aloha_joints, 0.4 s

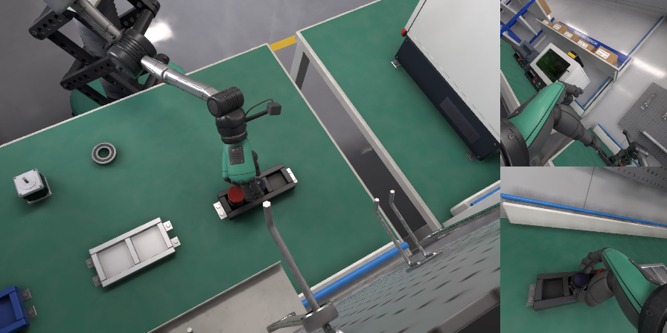R joints 51 7 21 69 150 72 -124, 661 -480 65, 36 4 -93, 26 -96 6, 41, tips 14 19 124, 25 75 126, 7 74 125, -10 42 57, -22 41 52. L joints -9 27 -4 137 60 -12 47, 448 100 243, 39 -92 7, -85 -39 -34, 96, tips 15 12 123, 21 -106 124, 4 -106 125, -13 -107 122, -28 -104 102. Torso joints 261. Camera 696 -865 992, -6 41 -91, 96 29 6
[-0.154, 0.475, -0.063, 2.390, 1.043, -0.209, 0.818, 1.00, 0.015, 0.012, 0.123, 0.021, -0.106, 0.124, 0.004, -0.106, 0.125, -0.013, -0.107, 0.122, -0.028, -0.104, 0.102, 0.884, 0.119, 0.373, 1.211, 2.610, 1.263, -2.167, 0.43, 0.014, 0.019, 0.124, 0.025, 0.075, 0.126, 0.007, 0.074, 0.125, -0.010, 0.042, 0.057, -0.022, 0.041, 0.052, 0.261]

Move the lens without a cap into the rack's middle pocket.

[-0.155, 0.475, -0.063, 2.391, 1.043, -0.209, 0.818, 1.00, 0.015, 0.012, 0.123, 0.021, -0.106, 0.124, 0.004, -0.106, 0.125, -0.013, -0.107, 0.122, -0.028, -0.104, 0.102, 0.891, 0.102, 0.373, 1.423, 2.614, 1.447, -2.273, 0.62, 0.015, 0.008, 0.124, 0.024, 0.086, 0.125, 0.007, 0.086, 0.125, -0.010, 0.041, 0.063, -0.022, 0.040, 0.058, 0.261]
